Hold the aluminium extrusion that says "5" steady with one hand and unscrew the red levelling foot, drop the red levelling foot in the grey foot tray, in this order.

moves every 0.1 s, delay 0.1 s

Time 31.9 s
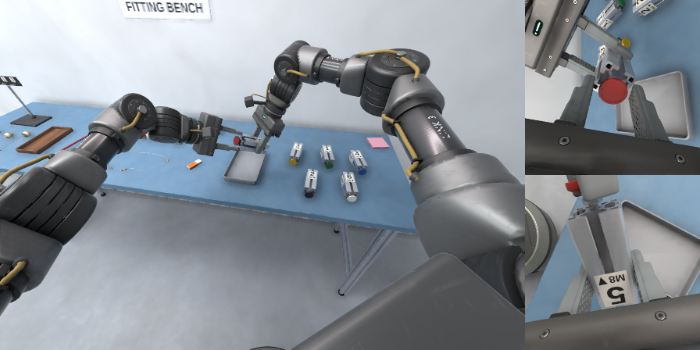C544 R498607399457589488455490589040e569538359 L487595392575550543457586474040e423562300

L500500499550533528500
L500499499549532528500
L499499500550532528500e491493498
L500499500550533528500
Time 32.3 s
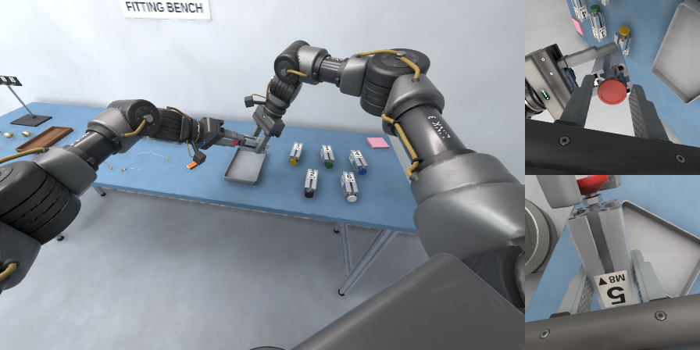C544 R498607399457589488455490589040e569538359 L487595392575550543434555551040e419558299

L500500500550533528500
L500500500549532528500
L500500499548532528500
L500499499543529525500
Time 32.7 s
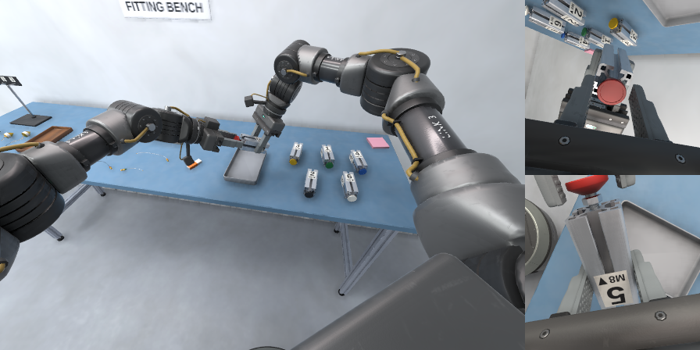C544 R498607399457589488455490589040e569538359 L487595392575550544460482590040e417553299

L499499499534522519483
L500499500509506505500
L500500500484489490500
L500500500464476479500
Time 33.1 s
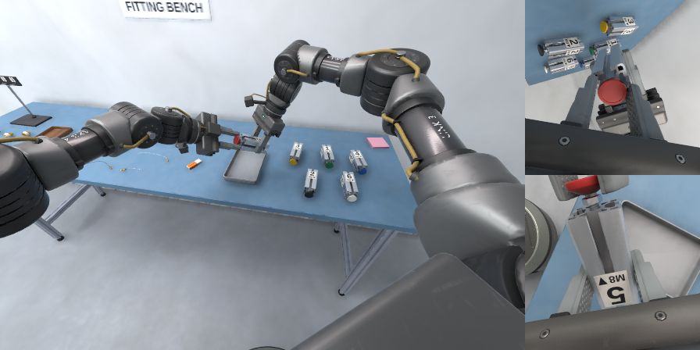C544 R498607399457589488455490589040e569538359 L487595392575550543488445583029e416550299

L500500500454469474500
L500499500451467472493
L500500500450466471504
L500500500451467472500
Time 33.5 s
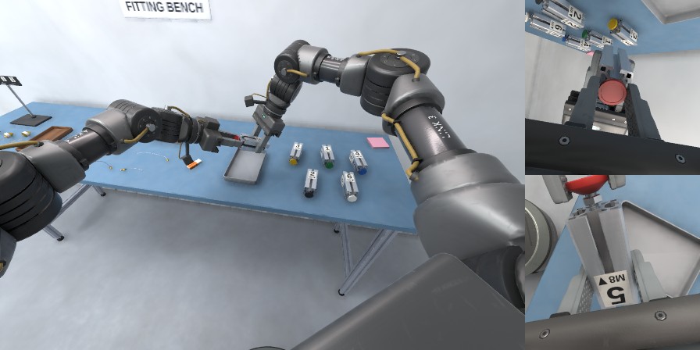C544 R498607399457589488455490589040e569538359 L487595392575550543443515581029e418556299

L500500500450467471500
L500500500451467472500
L500500500451467472500
L500499500450467472500
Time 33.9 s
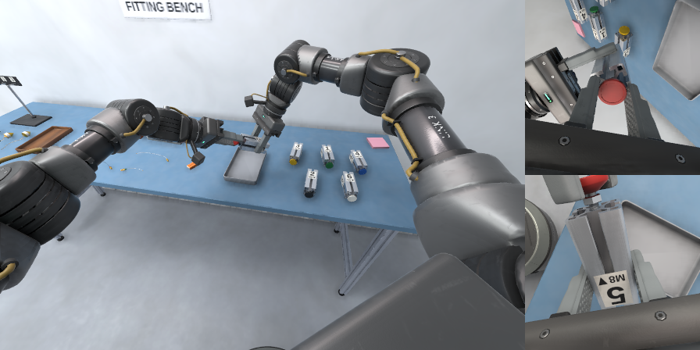C544 R498607399457589488455491589040e569538359 L487595392575550543438576519029e421561300

L500500500451467472500
L500500500451467472500
L499500500450466472500
L499499500450467472500
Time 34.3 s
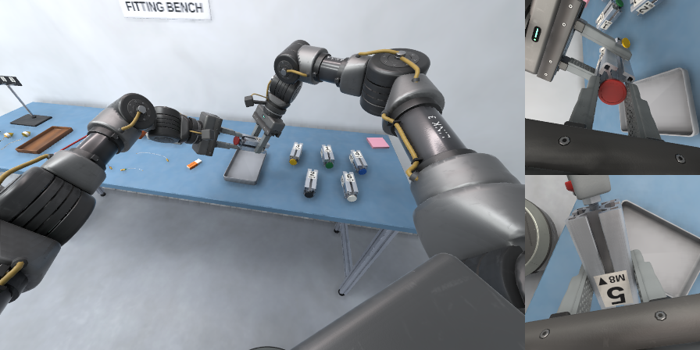C544 R498607399457589488455491589040e569538359 L487594392575550543480580444029e425564301

L499499500450467472500
L499500499451467472500
L499499499451467472500
L498500499450467471500
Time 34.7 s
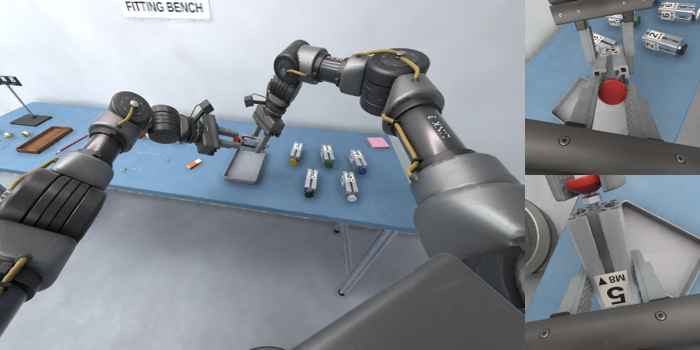C544 R498607399457589487455491589040e568538359 L487594392575550544537523410029e429565301

L498499499451467472500
L499499499451467472500
L499499499452468472500
L499499499457472475500
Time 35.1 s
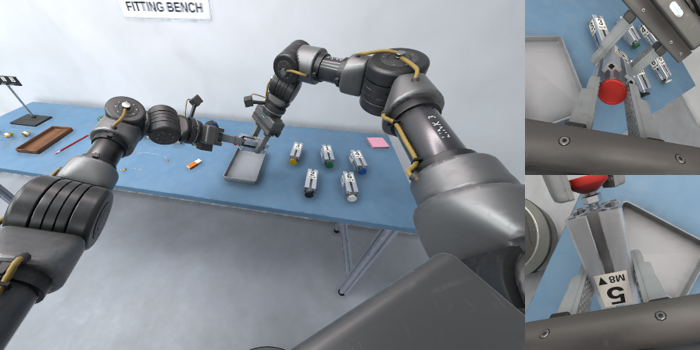C544 R498607399457589487454490589040e569538359 L486594391575550544566449445029e432567301

L499499499465477480500
L499499499479486488500
hold
hold
